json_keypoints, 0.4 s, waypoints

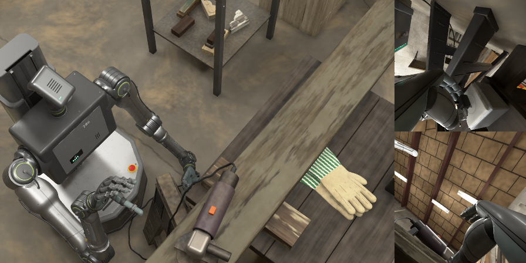R 586 -116 1064, 94 24 22, -28 21 94, 114, tips 18 -13 147, 25 124 148, 5 125 149, -15 125 145, -33 123 122. L 520 302 215, 87 -1 49, 1 100 1, 27, tips 17 -35 147, 24 -80 149, 5 -81 148, -15 -76 145, -33 -78 130. Camera 1096 -414 2484, -31 37 -87, 78 63 -1
{"right": {"points": [472.8, -144.9, 1036.7, 604.6, -130.0, 1000.6, 567.6, -102.0, 1126.5], "thumb": [18.2, -12.9, 146.8], "index": [25.1, 124.1, 148.4], "middle": [4.7, 124.7, 149.1], "ring": [-14.9, 125.1, 144.7], "little": [-33.4, 123.0, 122.4]}, "left": {"points": [415.9, 303.6, 156.4, 520.7, 325.7, 215.5, 520.1, 278.2, 215.2], "thumb": [17.2, -35.4, 146.8], "index": [23.6, -80.5, 148.6], "middle": [4.7, -81.0, 148.5], "ring": [-14.6, -75.9, 144.7], "little": [-32.9, -78.4, 130.1]}}

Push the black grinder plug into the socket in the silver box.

{"right": {"points": [472.7, -145.0, 1036.8, 604.5, -130.0, 1000.7, 567.5, -101.9, 1126.6], "thumb": [18.0, -12.8, 146.8]}, "left": {"points": [433.7, 304.6, 157.4, 538.3, 319.3, 216.6, 538.0, 286.8, 216.4], "thumb": [22.3, -72.4, 130.9], "index": [23.8, -55.2, 140.0], "middle": [4.8, -66.9, 143.5], "little": [-32.8, -78.3, 130.1]}}
